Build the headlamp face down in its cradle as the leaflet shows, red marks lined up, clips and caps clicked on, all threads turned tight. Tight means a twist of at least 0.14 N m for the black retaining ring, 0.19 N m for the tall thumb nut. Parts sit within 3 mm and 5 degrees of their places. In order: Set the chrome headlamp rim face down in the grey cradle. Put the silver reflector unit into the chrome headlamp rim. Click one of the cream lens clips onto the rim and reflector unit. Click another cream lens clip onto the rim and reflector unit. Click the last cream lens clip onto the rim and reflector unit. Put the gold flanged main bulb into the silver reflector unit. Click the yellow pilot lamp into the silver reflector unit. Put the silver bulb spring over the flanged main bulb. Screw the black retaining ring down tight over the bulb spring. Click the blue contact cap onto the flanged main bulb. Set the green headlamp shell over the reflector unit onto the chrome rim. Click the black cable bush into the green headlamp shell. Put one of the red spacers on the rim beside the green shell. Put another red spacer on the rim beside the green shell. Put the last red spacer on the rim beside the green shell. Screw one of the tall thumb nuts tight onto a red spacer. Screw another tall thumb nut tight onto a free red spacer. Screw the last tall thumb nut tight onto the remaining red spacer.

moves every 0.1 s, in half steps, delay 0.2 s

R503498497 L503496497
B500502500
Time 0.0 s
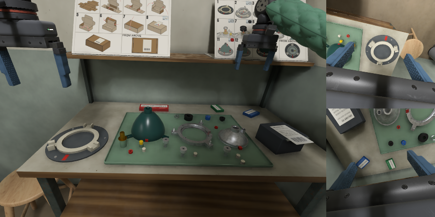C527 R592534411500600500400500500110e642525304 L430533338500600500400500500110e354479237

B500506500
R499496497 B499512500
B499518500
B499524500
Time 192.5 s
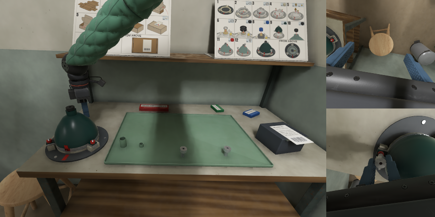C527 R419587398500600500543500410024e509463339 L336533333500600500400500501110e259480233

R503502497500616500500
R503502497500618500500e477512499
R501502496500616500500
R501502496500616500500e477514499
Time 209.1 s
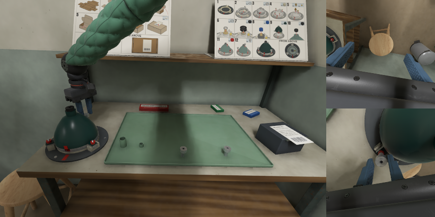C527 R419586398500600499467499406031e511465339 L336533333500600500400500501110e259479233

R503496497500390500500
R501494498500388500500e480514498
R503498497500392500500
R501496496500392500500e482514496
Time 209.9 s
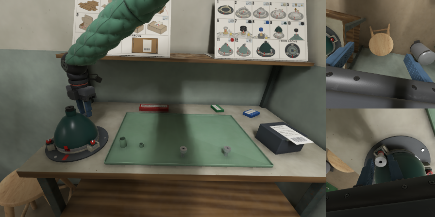C527 R419586398500600500595500470031e511465339 L336533333500600500400500501110e259479233

R501504498502408501469e476518496
R501502496500452500500
hold
hold
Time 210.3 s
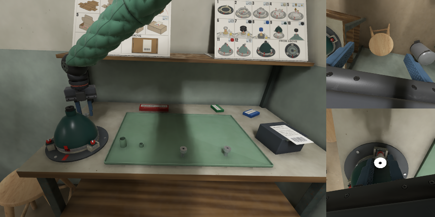C527 R419587398500600500590500544031e511467338 L336533333500600500400500501110e259479233

hold
hold
R503498497500544500500
R503498497500590500500e482516496
R503498497500610500500
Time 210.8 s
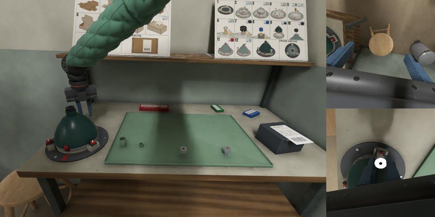C527 R419587398500600499587500550023e511466338 L336533333500600500400500501110e259479233

R501498496500612500500e480512498
R501498496500612500500
R501498496500614500500e477512499
R501498498500610500500
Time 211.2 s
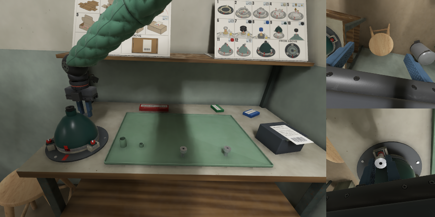C527 R419587398500600499598500482023e511466338 L336533333500600500400500501110e259479233

R501498498500610500500e480514498
R501498498500610500500
R501498498498612499500e478514497
R501498498498612499500
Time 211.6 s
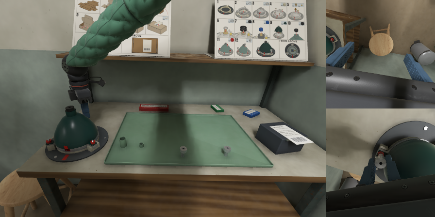C527 R419587398499600500554500416023e511466339 L336533333500600500400500501110e259479233

R501498498500610500500e477514499
R500498500500612500500
R502498501500610500500e477514499
R502498501500610500500
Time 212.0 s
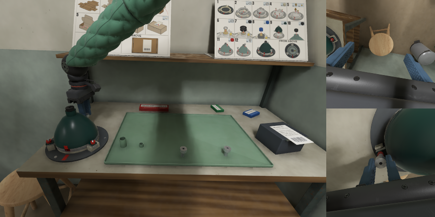C527 R419588398500600500476500403023e511466339 L336533333500600500400500501110e259479233

R502498501500610500500e480512498
R502498501500610500500
R502498501500610500500e480512498
R502498501500612500500
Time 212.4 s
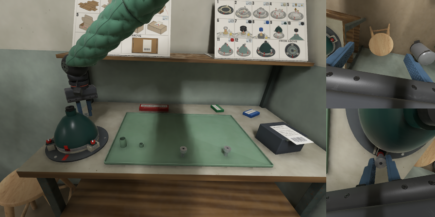C527 R419588397500600499413499450023e510466339 L336533333500600500400500501110e259479233

R502498501501612498500e478512497
R504498499501612498500
R504498499501612498500e480510498
R504498499500612500500
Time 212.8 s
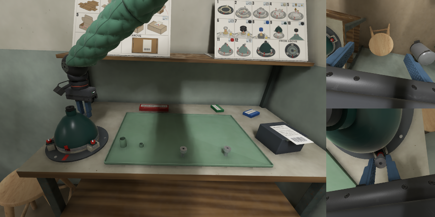C527 R418588398500600499404500527023e510465339 L336533333500600500400500501110e259479233

R504498499501610498500e477510499
R504498499501610498500
R503498499501612498500e478510497
R503498497500610500510
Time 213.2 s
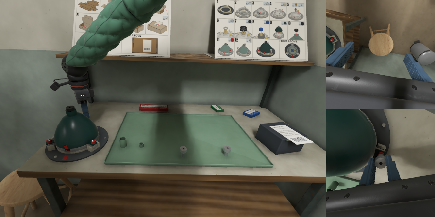C527 R418588398499600499453500588023e510465339 L336533333500600500400500501110e259480233

R505498497500582500507e477512499
R505498497500534500500
hold
R501498496
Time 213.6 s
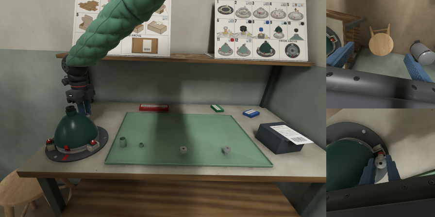C527 R419588398500600500525500597029e510464339 L336533333500600500400500501110e259479233

R501494496500466500500
R501490496500422500500e484514497
R503490499500394500500e484512497
R503490499502386501500e484516499
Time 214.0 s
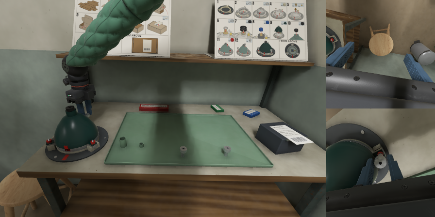C527 R419588398500600500519501598030e510464339 L336533333500600500400500501110e259479233

R501496496500386500500e485520495
R501496498500384500500
R501496498500384500500e482520496
R503496499500384500500
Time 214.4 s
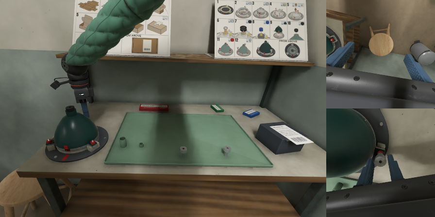C527 R419587398500600500443500582030e510464339 L336533333500600500400500501110e259479233

R503496499499386502500e482514496
R503498497499386502500
R503494499502384501500e484514497
R501498496502384501500
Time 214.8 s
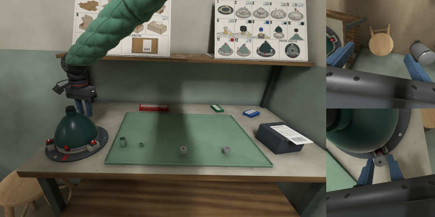C527 R419587398500600499401500513030e510465339 L336533333500600500400500501110e259479233

R501494498502386501500e482514498
R503496497500386500500
R503496499500384500500e480514498
R503498499500384500500
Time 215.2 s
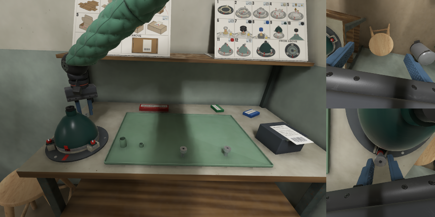C527 R419587398500600500424500435030e511465339 L336533333500600500400500501110e259479233

R501494498500382500500e478514497
R501496496500386500500
R503496499502386501500e484514497
R503498497502384501500
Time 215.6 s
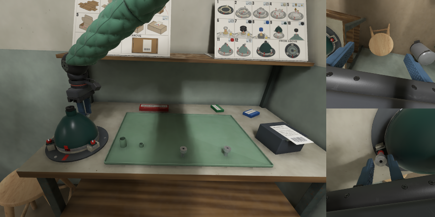C527 R419586398500600499499499400030e511465339 L336533333500600500400500501110e259479233

R503496499500386500500e482514496
R501496496500386500500
R501496498500386500500e480514496
R503498497500386500500
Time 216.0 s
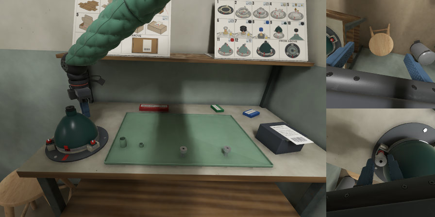C527 R419586398500600500574500432030e511466339 L336533333500600500400500501110e259480233

R503500499499388502500e480516496
R503506497499390502470
R501502498502418501500
R501502496502462501500
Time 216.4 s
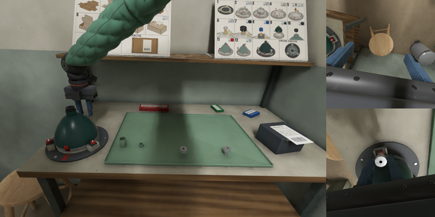C527 R419587398500600499600500508030e511466339 L336533333500600500400500501110e259479233

hold
R503496497500500500500
hold
hold
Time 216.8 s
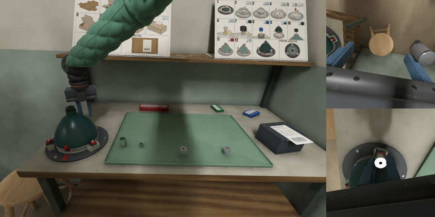C527 R419588398500600500590500544023e511467338 L336533333500600500400500501110e259479233

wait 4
R503496497500546500500e479508500
R503496497500592500500
R503496499500612500500e480512498
R501496498500612500500
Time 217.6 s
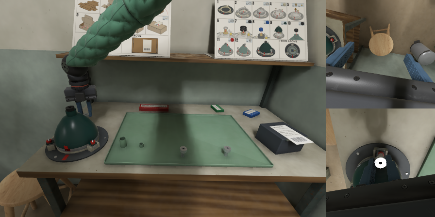C527 R419588398500600500597500523023e511467338 L336533333500600500400500501110e259479233

R501496498500614500500e478512497
R503496497500616500500
R503496497500614500500e482512498
R503496497500616500500
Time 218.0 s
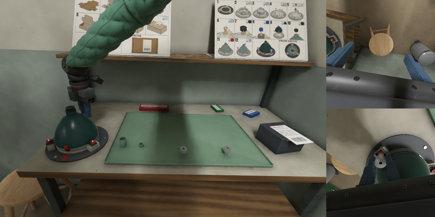C527 R419588398500600500583500444023e511466338 L336533333500600500400500501110e259479233

R501496498500614500500e477512499
R501496498498616499500
R501496498498614499500e478512497
R501496498500614500500
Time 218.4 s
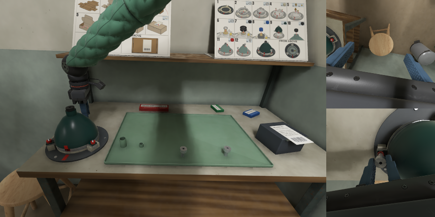C527 R419588398500600500515500401023e511466339 L336533333500600500400500501110e259479233

R503496499500614500500e480512498
R503496499500616500500
R503496499500616500500e480512498
R501496498500616500500
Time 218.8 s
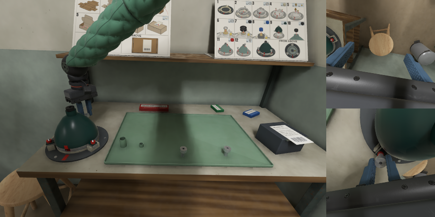C527 R419588398500600500437500422023e511466339 L336533333500600500400500501110e259479233

R501496498500614500500e480510498
R503496499500614500500
R503496499500616500500e480510498
R503496497500616500500
